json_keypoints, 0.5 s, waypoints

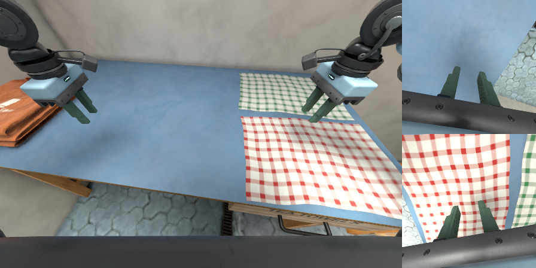R 502 -314 947, 0 1 -100, 100 0 0, 34. L 498 322 945, 0 1 -100, -100 -1 0, 33. Base. Head 0 52. Camera 218 1 1209, 62 0 -78, 0 -100 0
{"right": {"points": [502.0, -314.3, 1066.9, 474.5, -313.7, 947.0, 528.8, -313.4, 946.8]}, "left": {"points": [497.7, 320.4, 1065.4, 471.6, 321.4, 945.3, 524.7, 322.0, 945.6]}, "base": [0.0, 0.0, 0.000], "head": [-0.001, 0.902]}

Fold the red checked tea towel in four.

{"right": {"points": [501.8, -315.1, 1066.7, 474.3, -314.4, 946.8, 528.6, -314.1, 946.7]}, "left": {"points": [497.4, 319.6, 1065.8, 471.4, 320.6, 945.7, 524.5, 321.2, 945.9]}, "base": [-7.4, -27.5, -0.013], "head": [-0.003, 0.900]}
